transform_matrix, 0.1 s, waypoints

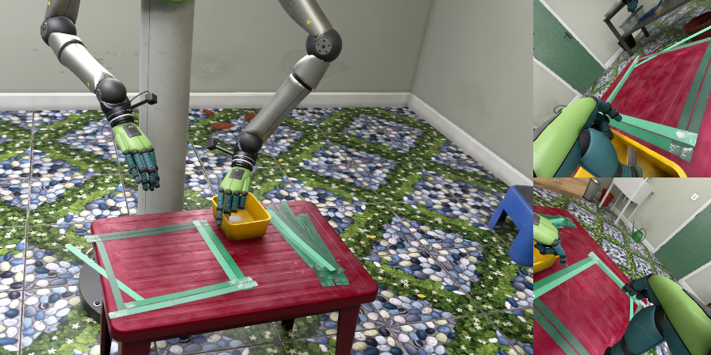R 381 111 660, 7 12 -99, 56 81 14, 96, tips 15 -13 123, 21 104 125, 4 106 125, -12 107 122, -28 103 103. L 277 301 535, 25 1 -97, -97 -3 -25, 51, tips 15 -2 124, 15 -92 126, 7 -43 74, -10 -40 66, -21 -39 60. Camera 1604 680 1397, -87 -18 -47, -26 96 11
right matrix: -0.823 0.563 0.072 0.381 0.567 0.815 0.119 0.111 0.008 0.139 -0.990 0.660; gripper: 0.096; thumb: 0.015 -0.013 0.123; index: 0.021 0.104 0.125; middle: 0.004 0.106 0.125; ring: -0.012 0.107 0.122; little: -0.028 0.103 0.103
left matrix: 0.034 -0.968 0.249 0.277 -0.999 -0.033 0.011 0.301 -0.003 -0.249 -0.968 0.535; gripper: 0.051; thumb: 0.015 -0.002 0.124; index: 0.015 -0.092 0.126; middle: 0.007 -0.043 0.074; ring: -0.010 -0.040 0.066; little: -0.021 -0.039 0.060

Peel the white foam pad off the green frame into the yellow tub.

right matrix: -0.823 0.563 0.072 0.380 0.567 0.815 0.119 0.112 0.009 0.139 -0.990 0.659; thumb: 0.015 -0.012 0.123; index: 0.021 0.106 0.125; middle: 0.004 0.107 0.126; little: -0.028 0.105 0.102
left matrix: -0.016 -0.982 0.187 0.277 -1.000 0.017 0.003 0.289 -0.006 -0.187 -0.982 0.531; gripper: 0.050; thumb: 0.015 -0.003 0.124; middle: 0.007 -0.043 0.073; little: -0.021 -0.039 0.059
